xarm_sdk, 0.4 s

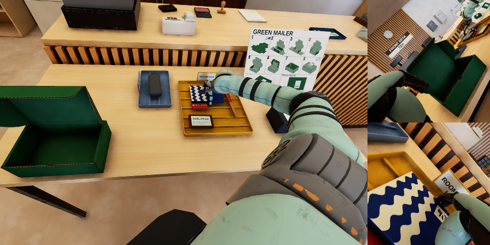R 480 -577 794, 3 -3 -100, 83 -56 4, 81, tips 13 -26 93, 18 106 93, 3 104 96. L 431 301 984, 23 -32 -92, -53 75 -40, 81, tips 13 10 103, 17 -89 104, 3 -89 105. Base. Head -41 46. Camera 120 -52 1356, 42 -45 -79, -64 -76 9
right.set_servo_cartesian([480.0, -576.5, 794.0, 177.5, 0.3, 56.0])
right.set_gripper_position(850)
right.move_thumb(13.1, -26.1, 93.4)
right.move_index(17.6, 105.5, 92.9)
right.move_middle(3.5, 104.3, 95.6)
left.set_servo_cartesian([430.8, 301.3, 983.5, -156.7, 0.2, -144.9])
left.set_gripper_position(850)
left.move_thumb(12.5, 10.5, 103.2)
left.move_index(17.4, -89.3, 104.1)
left.move_middle(3.1, -89.3, 105.5)
base.move(0.0, 0.0, 0.0)
head.move(-40.5, 46.4)

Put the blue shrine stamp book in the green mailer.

right.set_servo_cartesian([479.7, -576.5, 792.6, 177.5, 0.3, 56.0])
right.move_thumb(12.7, -2.2, 103.8)
right.move_index(16.8, 84.7, 101.6)
right.move_middle(3.5, 89.0, 99.9)
left.set_servo_cartesian([431.0, 301.1, 983.5, -156.7, 0.1, -144.9])
left.move_thumb(12.6, 10.7, 103.4)
left.move_middle(3.2, -89.5, 105.4)
base.move(0.0, -0.3, 0.0)
